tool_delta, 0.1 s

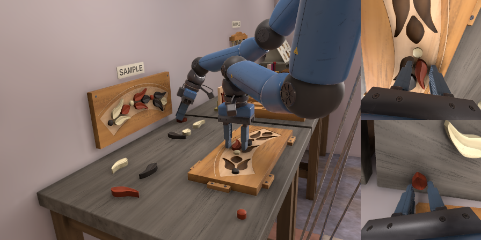R -27 339 1157, -44 90 -2, 3 0 -100, 30. L 145 333 794, 0 100 0, -88 0 48, 39. Base. Camera 366, -2 30 96, 100 7 0

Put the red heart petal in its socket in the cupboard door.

R493501487500500501470 L501501483500500499501 B500500500
